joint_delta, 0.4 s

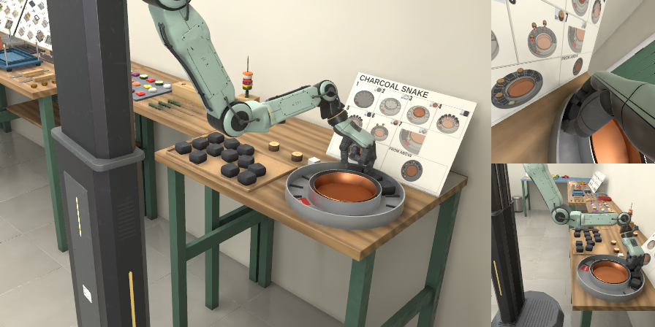R joints 3 22 75 -32 -77 60, 683 -128 40, 0 -1 -100, 48 -88 1, 26, tips 19 25 149, 20 87 150, 8 54 76, -13 52 68. Torso joints 765. Base. Camera -647 -1196 836, 57 70 -43, 78 -63 3

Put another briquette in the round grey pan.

R500500489499510506485t501513498i501488498m500500500r500499500 B500500500
